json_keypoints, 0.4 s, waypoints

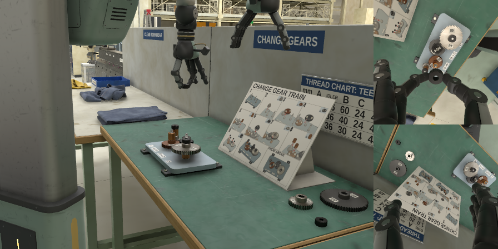R 376 -398 422, 0 0 -100, 0 100 0, 126, tips 0 -75 145, 23 74 147, 0 74 147, -23 74 147. L 454 -123 276, 0 1 -100, -95 30 0, 22, tips 0 21 144, 23 -89 140, 0 -18 146, -23 -84 143. Base. Camera -683 -658 450, 88 41 -25, 42 -91 2
{"right": {"points": [375.9, -398.1, 541.9, 375.6, -470.9, 421.7, 375.5, -324.8, 422.0], "thumb": [0.0, -75.3, 145.1], "index": [23.0, 73.6, 146.7], "middle": [0.0, 73.6, 146.7], "ring": [-23.0, 73.6, 146.7]}, "left": {"points": [453.9, -123.7, 396.2, 434.4, -116.6, 276.2, 474.1, -129.1, 276.2], "thumb": [0.0, 20.8, 143.9], "index": [23.0, -88.7, 140.3], "middle": [0.0, -18.5, 146.1], "ring": [-23.0, -84.3, 142.9]}, "base": [0.0, 0.0, 0.000]}

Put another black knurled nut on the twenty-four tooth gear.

{"right": {"points": [375.7, -397.9, 542.0, 375.4, -470.6, 421.9, 375.3, -324.5, 422.2]}, "left": {"points": [452.6, -114.6, 280.8, 440.6, -110.6, 160.7, 466.2, -118.1, 160.9], "thumb": [0.0, -1.3, 134.8], "index": [23.0, -88.8, 140.4], "middle": [0.0, 14.6, 129.1], "ring": [-23.0, -88.4, 140.2]}}
